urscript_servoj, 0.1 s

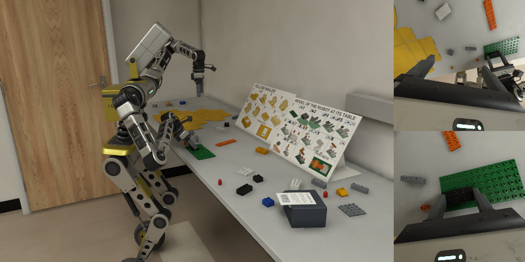R joints 30 25 -72 136 9 -94 52, 314 -1 29, 52 30 -80, 49 -87 -1, 62. L joints -21 136 39 120 131 -78 49, 340 215 267, 0 0 -100, 0 -100 0, 110. Torso joints 369. Base. Camera 550 -1600 644, -12 94 -32, 99 12 -4
servoj([0.5232, 0.4367, -1.2547, 2.3743, 0.1655, -1.6415, 0.9124]) # right
rq_move(111) # right
servoj([-0.3681, 2.3676, 0.6878, 2.0898, 2.2940, -1.3560, 0.8606]) # left
rq_move(0) # left
set_torso([0.369])
set_base([0.000, 0.000, 0.0000])

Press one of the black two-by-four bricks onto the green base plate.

servoj([0.5095, 0.4509, -1.2632, 2.3403, 0.1719, -1.6120, 0.9088]) # right
rq_move(134) # right
servoj([-0.3719, 2.3715, 0.6898, 2.0811, 2.2971, -1.3593, 0.8565]) # left
set_torso([0.367])
